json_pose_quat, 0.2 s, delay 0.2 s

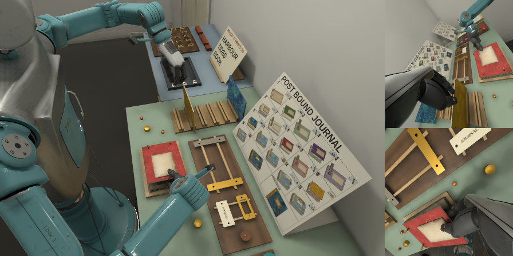R 416 -176 62, -22 94 -28, 3 -28 -96, 1, tips 15 38 124, 21 54 126, 5 54 125. L 493 111 208, 0 0 -100, -57 82 0, 6, tips 15 -36 125, 21 -57 125, 4 -57 125. Base. Camera 368 -622 781, 17 65 -74, 97 -25 1
{"right": {"position": [0.416, -0.176, 0.062], "rotation": [0.596, -0.795, -0.077, 0.082], "gripper": 0.001, "thumb": [0.015, 0.038, 0.124], "index": [0.021, 0.054, 0.126], "middle": [0.005, 0.054, 0.125]}, "left": {"position": [0.493, 0.111, 0.208], "rotation": [0.000, -0.296, 0.955, -0.001], "gripper": 0.006, "thumb": [0.015, -0.036, 0.125], "index": [0.021, -0.057, 0.125], "middle": [0.004, -0.057, 0.125]}, "base": [0.000, 0.000, 0.000]}

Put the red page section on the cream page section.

{"right": {"position": [0.416, -0.179, 0.058], "rotation": [0.539, -0.835, -0.083, 0.075], "gripper": 0.008, "thumb": [0.015, 0.034, 0.124], "index": [0.021, 0.059, 0.125], "middle": [0.004, 0.059, 0.125]}, "left": {"middle": [0.004, -0.058, 0.125]}}
